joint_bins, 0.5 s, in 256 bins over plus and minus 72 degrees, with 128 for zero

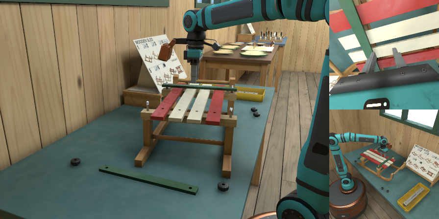R joints 37 -7 107 0 80 -39, 480 -313 223, 0 0 -100, -5 100 0, 46. Camera 275 813 482, 27 -91 -33, -96 -28 0

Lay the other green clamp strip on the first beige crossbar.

101 120 135 128 128 159 107
